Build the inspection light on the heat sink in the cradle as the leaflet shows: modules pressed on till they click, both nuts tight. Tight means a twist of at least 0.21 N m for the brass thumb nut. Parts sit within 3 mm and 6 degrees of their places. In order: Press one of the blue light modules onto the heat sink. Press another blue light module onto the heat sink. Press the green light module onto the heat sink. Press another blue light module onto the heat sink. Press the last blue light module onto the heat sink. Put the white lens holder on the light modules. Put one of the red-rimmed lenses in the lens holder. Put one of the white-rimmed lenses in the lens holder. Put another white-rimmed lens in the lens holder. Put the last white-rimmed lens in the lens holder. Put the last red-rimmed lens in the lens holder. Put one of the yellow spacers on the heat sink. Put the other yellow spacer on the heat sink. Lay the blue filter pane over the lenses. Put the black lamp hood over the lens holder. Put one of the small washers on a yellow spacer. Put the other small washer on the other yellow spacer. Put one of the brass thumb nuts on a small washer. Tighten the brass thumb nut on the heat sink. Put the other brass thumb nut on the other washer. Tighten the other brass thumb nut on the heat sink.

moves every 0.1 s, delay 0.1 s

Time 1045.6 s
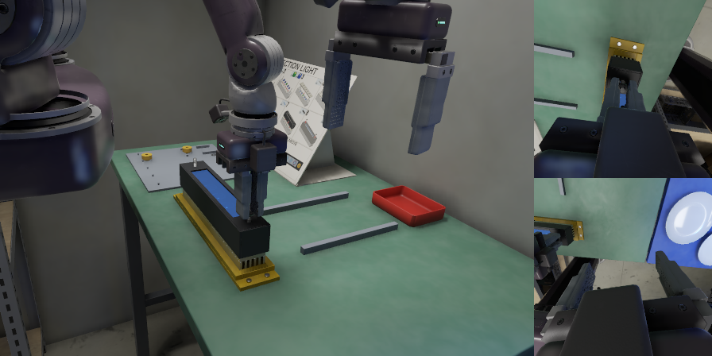C523 R529530356500600500571501429094e474431351 L496577395500600500412500453014e458462409

L499503500
L499505500
L499505500
L499505500
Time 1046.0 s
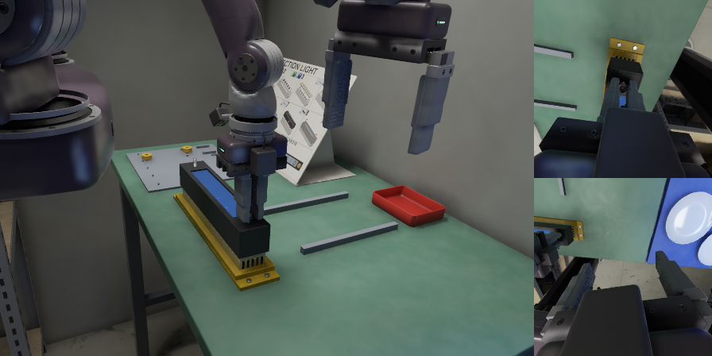C523 R529530356500600500571500429094e474431351 L496579395500600500412500453014e459463409

L499504500
hold
hold
hold
L499500500499500500514
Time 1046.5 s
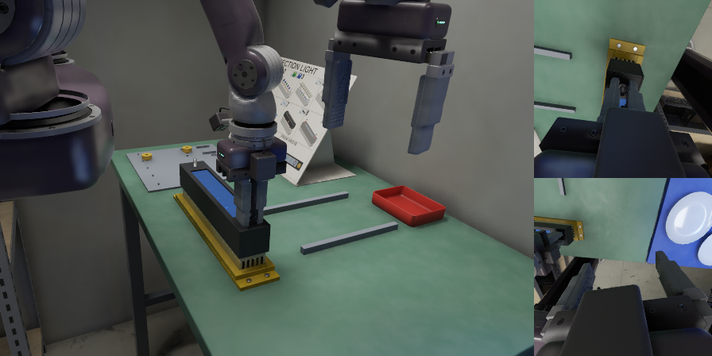C523 R529530356500600500571500429094e474431351 L496580395500600500412500453014e459464409

hold
L498500501500500500500
hold
hold
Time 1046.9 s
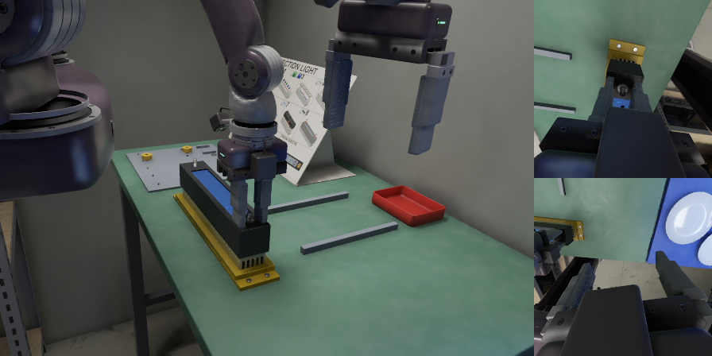C523 R529530356500600500571501429094e474431351 L496580395500600500412500453028e459464409

hold
L498492500
L498484502
L497480509
L494483521
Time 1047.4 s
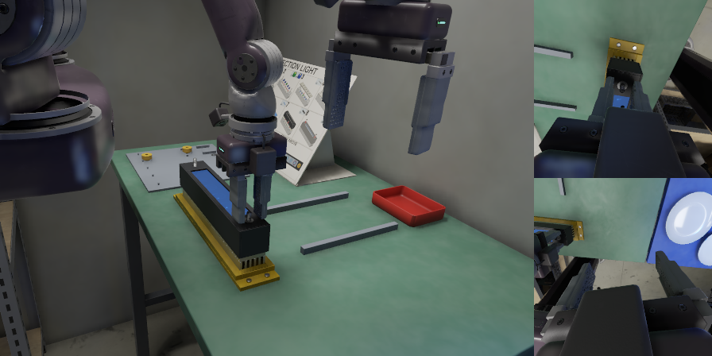C523 R529530356500600500571501429094e474431351 L496577395500600500412500453028e458462409

L491490536
L488496548
L487499555
L487499556
